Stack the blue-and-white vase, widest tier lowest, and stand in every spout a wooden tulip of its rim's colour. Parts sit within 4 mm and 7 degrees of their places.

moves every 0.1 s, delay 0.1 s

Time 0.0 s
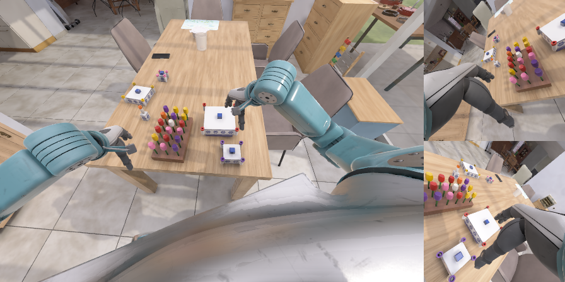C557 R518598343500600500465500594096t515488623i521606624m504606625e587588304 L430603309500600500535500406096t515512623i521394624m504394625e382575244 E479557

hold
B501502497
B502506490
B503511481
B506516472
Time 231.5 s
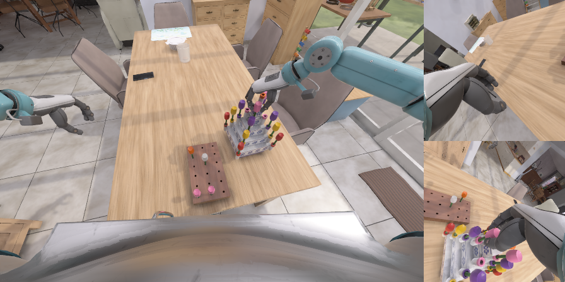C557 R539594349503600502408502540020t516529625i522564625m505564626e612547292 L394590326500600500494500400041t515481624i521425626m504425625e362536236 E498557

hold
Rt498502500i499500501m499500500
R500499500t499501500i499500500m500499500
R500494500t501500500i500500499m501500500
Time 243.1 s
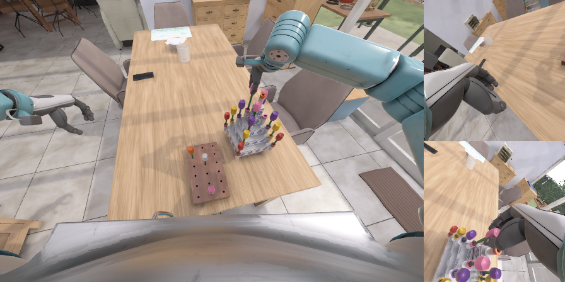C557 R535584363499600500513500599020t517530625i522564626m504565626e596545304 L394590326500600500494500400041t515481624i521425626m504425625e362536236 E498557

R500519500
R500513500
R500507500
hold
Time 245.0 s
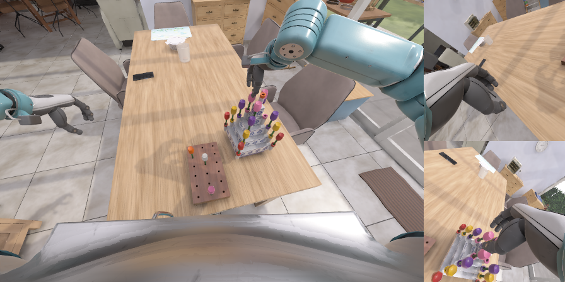C557 R531577353499600501494499600038t516520624i522574625m504573625e600542302 L394590326500600500494500400041t515481624i521425626m504425625e362536236 E498557

R486503471499482500500
R486506473500482500500
R487508475500482500500
R488510477499482500500
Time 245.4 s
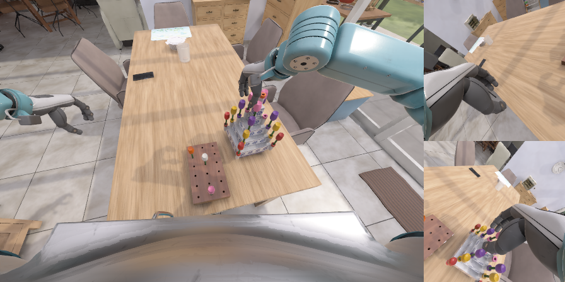C557 R524577341499600501468499595038t515520624i521573625m504573625e603543300 L394590326500600500494500400041t515481624i521425626m504425625e362536236 E498557

R488511478499482500500
R489512479500482500500e506504495
R489514480500482500500e504504496
R489514481500482500500
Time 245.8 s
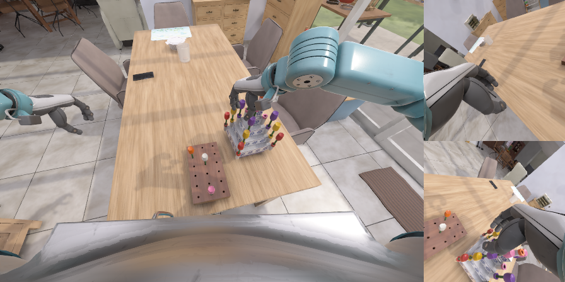C557 R519582331500600500443499582038t515520624i521573625m504573625e605546298 L394590326500600500494500400041t515481624i521425626m504425625e362536236 E498557

R490515482499482500500
R490515483499482500500
R490515483500482500500
R490516483500482500500
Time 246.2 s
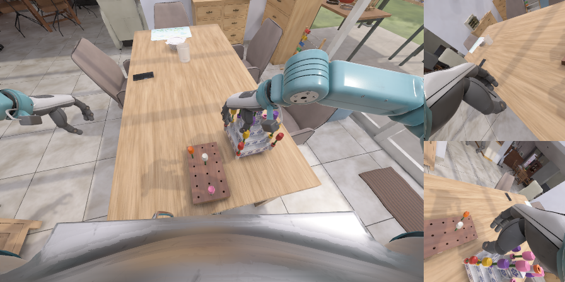C557 R515588323500600500423500564038t515520624i521573625m504573625e606549297 L394590326500600500494500400041t515481624i521425626m504425625e362536236 E498557

R490516483500482501500
R491517483500482501500
R491517483500482500500
R491518484500482500500
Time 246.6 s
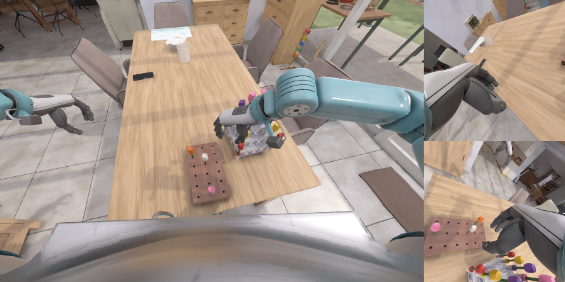C557 R511596315499600500409499541038t515520624i521573625m504573625e605553296 L394590326500600500494500400041t515481624i521425626m504425625e362536236 E498557

R491518484499482500500
R491519484499482500500
R491519483500481500500
R491520482501482500500
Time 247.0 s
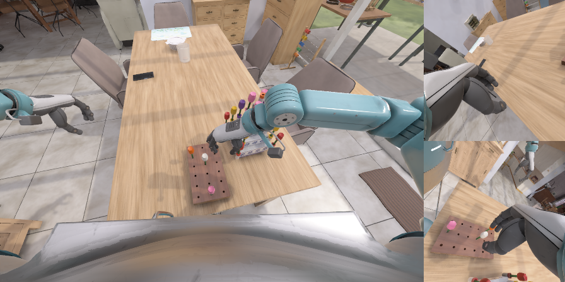C557 R507604308500600500401500515038t515520624i521573625m504573625e602557297 L394590326500600500494500400041t515481624i521425626m504425625e362536236 E498557

R491521481500482499500e489507506
R491521481500482500500
R490522481500482500500
R490524479500482500500
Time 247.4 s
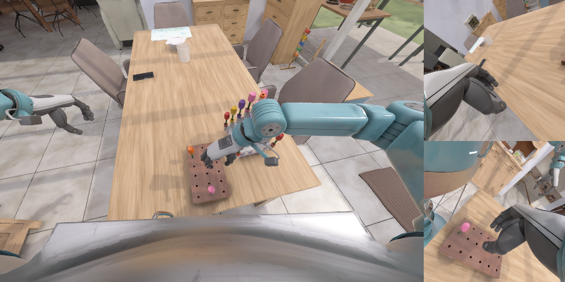C557 R503612300500600500401500487038t515520624i521573625m504573625e598560299 L394590326500600500494500400041t515481624i521425626m504425625e362536236 E498557

R491525478500483500500
R491525478500485500500
R492524481500487500500
R494522485500489500500
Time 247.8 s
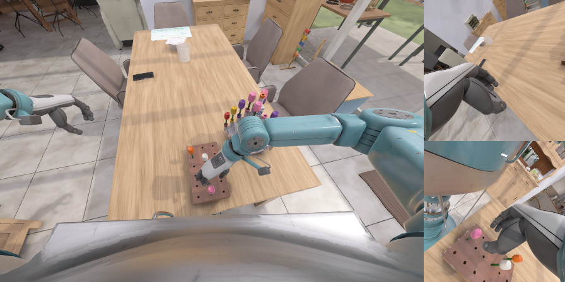C557 R499623291500600500407500463038t515520624i521573625m504573625e591567301 L394590326500600500494500400041t515481624i521425626m504425625e362536236 E498557

R497518490500493500500
R499513496
R500507499
R500503500500500500500
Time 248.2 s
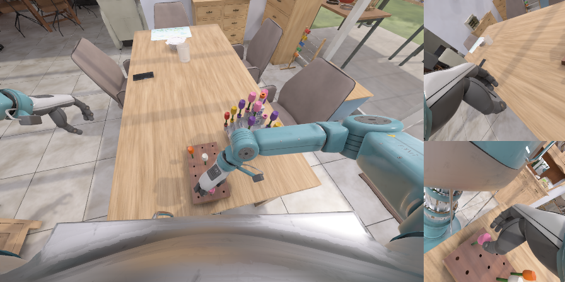C557 R497631287500600500412500453038t515520624i521573625m504573625e587571300 L394590326500600500494500400041t515481624i521425626m504425625e362536236 E498557

hold
hold
R500505500
R500511500
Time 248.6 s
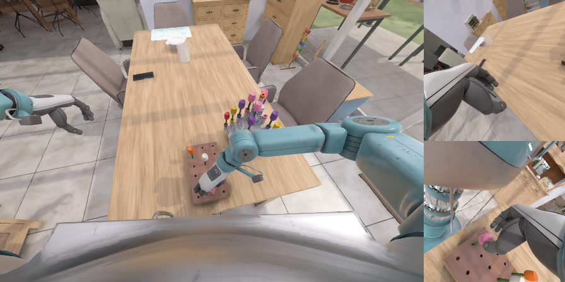C557 R497632286500600500412500453038t515520624i521573625m504573625e587571300 L394590326500600500494500400041t515481624i521425626m504425625e362536236 E498557

R500516500
R500518500
R500515500
R500510500
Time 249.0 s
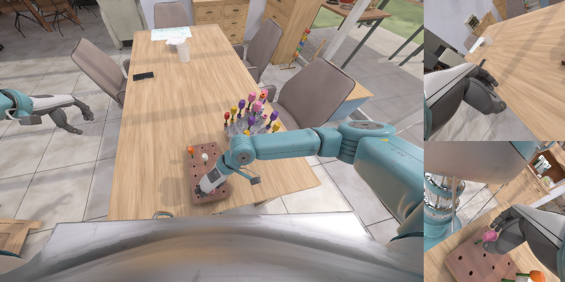C557 R497638287500600500412500453038t515520624i521573625m504573625e587574299 L394590326500600500494500400041t515481624i521425626m504425625e362536236 E498557

R500505500
hold
hold
hold
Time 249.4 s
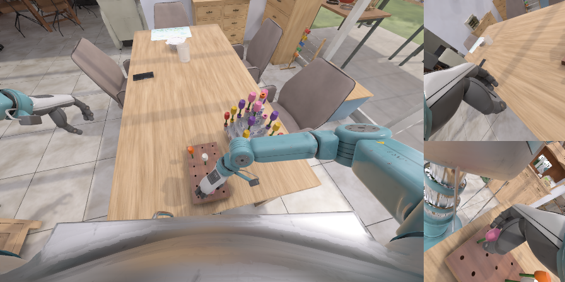C557 R497641286500600500412500453038t515520624i521573625m504573625e586576298 L394590326500600500494500400041t515481624i521425626m504425625e362536236 E498557

Rt501510500i500490500m500490500
hold
hold
hold
Rt500505500i500496500m500496500
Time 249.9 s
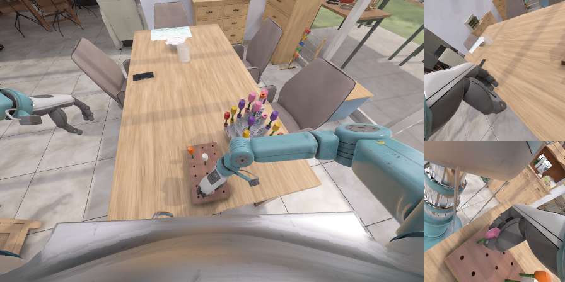C557 R497641286500600500412500453022t516527625i521565626m504565626e586576298 L394590326500600500494500400041t515481624i521425626m504425625e362536236 E498557

Rt500507499i500495499m501495499
Rt500509498i501494498m501494498
Rt500511497i501494498
Rt500513496i500494497m500494497
Rt500514496
hold
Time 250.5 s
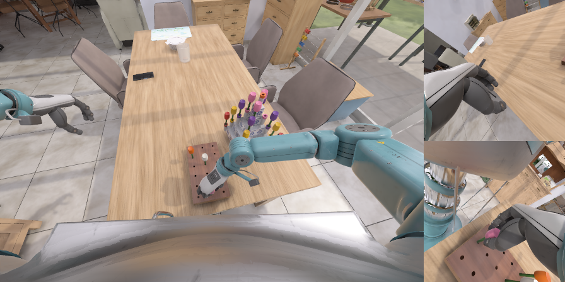C557 R497641286500600500412500453020t516528625i522563625m505564626e586576298 L394590326500600500494500400041t515481624i521425626m504425625e362536236 E498557

hold
R500494500
R500487500
R500478500e502487507
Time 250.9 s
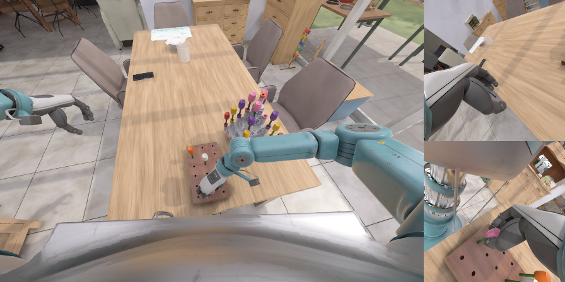C557 R497640286500600500412500453020t516529625i522563625m504564625e586575298 L394590326500600500494500400041t515481624i521425626m504425625e362536236 E498557

R500469501500501500500
R501463505499506500500
R502460510499513500500
R504462514500517500500
